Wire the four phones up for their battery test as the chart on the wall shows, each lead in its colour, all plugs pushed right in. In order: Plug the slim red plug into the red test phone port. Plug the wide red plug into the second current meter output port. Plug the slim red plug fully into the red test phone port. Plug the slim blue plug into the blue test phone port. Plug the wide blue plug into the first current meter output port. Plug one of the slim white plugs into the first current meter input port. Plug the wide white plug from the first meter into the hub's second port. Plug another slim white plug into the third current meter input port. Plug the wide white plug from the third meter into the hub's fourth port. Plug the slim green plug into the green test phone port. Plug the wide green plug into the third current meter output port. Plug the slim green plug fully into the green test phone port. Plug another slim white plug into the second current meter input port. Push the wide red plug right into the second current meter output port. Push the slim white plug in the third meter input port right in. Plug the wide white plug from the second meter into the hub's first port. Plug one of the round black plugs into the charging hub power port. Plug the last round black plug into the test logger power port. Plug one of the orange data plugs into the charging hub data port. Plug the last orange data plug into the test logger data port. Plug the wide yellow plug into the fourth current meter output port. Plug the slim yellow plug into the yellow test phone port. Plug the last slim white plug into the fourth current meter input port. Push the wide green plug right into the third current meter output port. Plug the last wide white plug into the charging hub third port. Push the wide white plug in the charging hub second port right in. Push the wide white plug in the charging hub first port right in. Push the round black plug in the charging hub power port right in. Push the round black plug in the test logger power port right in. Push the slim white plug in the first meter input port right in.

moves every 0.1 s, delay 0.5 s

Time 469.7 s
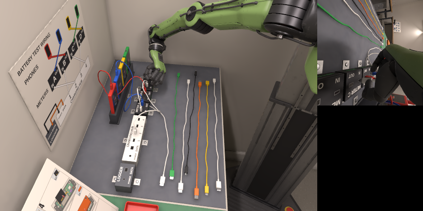C547 R487694469443570458559500419011t517528607i518566608m506544575r490540566e535616466

R498500498t500499500
R499500499500500501500t500499501
hold
hold
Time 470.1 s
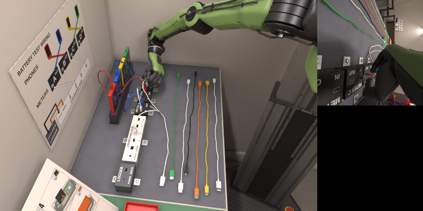C547 R484696467441570459558502419007t518531606i518563607m506543574r490540566e535616465

Ri500500499
Rt500504500i500495500
Rt500505500
Ri501495500
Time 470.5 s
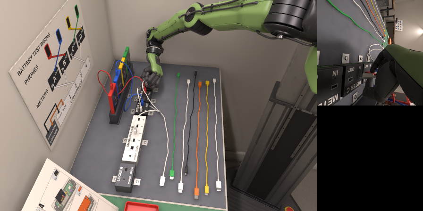C547 R483696466440569459558502419008t517530606i518563608m506543574r490540566e534616464

Rt500498500i501494500
Rt501500498i501497498r500500499
Rt501504497i501494497m500500497r500500497
Rt501509496i501492495
Rm500500497r500500497
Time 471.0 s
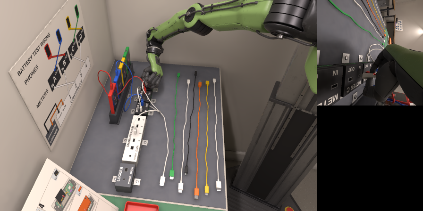C547 R483696466440569459558502419004t517533607i518560608m506543574r490540566e534617464

Rm500500497r500500497
Rt501508497m500500497r500500497
Rm500500497r500500497
Rt501508496m500500497r500500497
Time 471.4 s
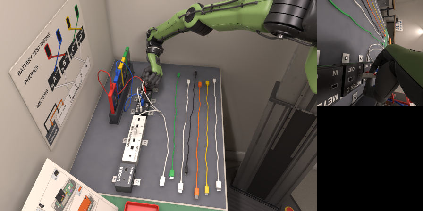C547 R483696466440569459558502419002t518533606i519557608m506543574r490540565e534617464

hold
Rm500500497r500501497
hold
Rt500505498i501495498r500500499
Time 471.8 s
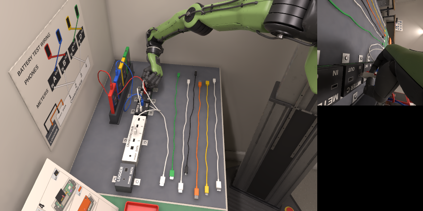C547 R483696466440569459558502419001t518534606i519556607m506543570r490540561e534617464

R500499500501500499500t500501500i500499500m500500501r500499501
R500499500502499498500t500499500i500501500m500500502r500499502
R500500499502498499500t500497501i500502500
R500500499503497501500t500496500i500503499
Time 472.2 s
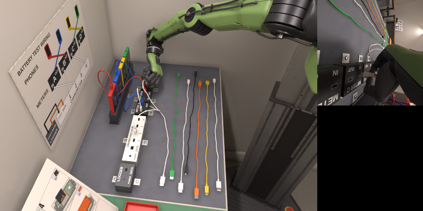C547 R483696466440569459558502419001t518534606i519556608m506543566r490540558e534617464

R500499500506493501500
R500498500509490502500t500499499i499503499m500500501r500500501
R500499499508490503500t500501500m500500504r500500504
R501499499506492503500i500502500m500500505r500500505
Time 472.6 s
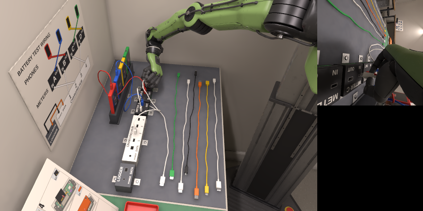C547 R483696466442570459559502419002t518534607i518558609m506543566r490540558e534615465

R501499499m500500502r500500505
Rm500500502
R500500500500500500500m500500502r500500502
R500500500m500500503
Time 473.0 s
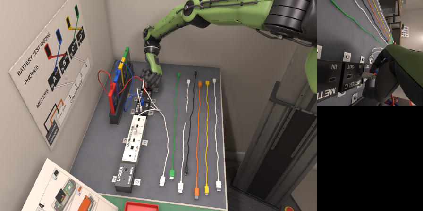C547 R483696466444573460566510426007t518530606i518561607m506543567r490540559e532610467

hold
hold
hold
hold
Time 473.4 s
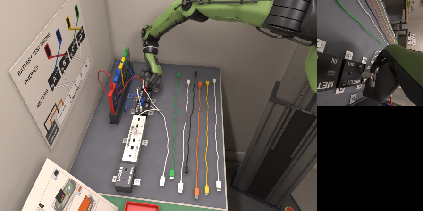C547 R483696466445573460571515431007t518531607i518563607m506543571r490540565e531606467

R500501500
R499501500500500501500
R499501500
hold
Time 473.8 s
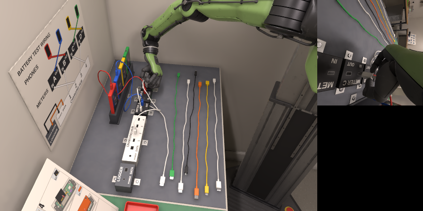C547 R483696466445573460571515431007t518531607i518563607m506543574r490540566e531606467

R501500500
hold
hold
hold
Rt500505500i500495501
